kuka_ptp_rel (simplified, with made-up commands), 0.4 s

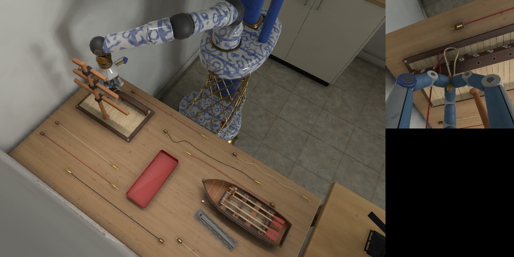R joints 6 68 -53 65 52 70 -99, 573 -306 99, 0 0 -100, 74 68 0, 3, tips 0 -10 133, 8 6 133, -7 5 133. Torso joints 589. Base. Camera 1043 387 1152, -42 -22 -88, -55 83 6

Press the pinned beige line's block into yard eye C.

PTP_REL {A1 0.29, A2 -2.27, A3 -0.72, A4 -1.83, A5 -2.26, A6 3.61, A7 1.51}
GRIP(8.7)
SET_thumb({thumb_x 0.0, thumb_y -0.9, thumb_z 1.0})
SET_index({index_x 2.0, index_y 0.0, index_z 2.0})
SET_middle({middle_x -2.0, middle_y 1.1, middle_z 2.0})
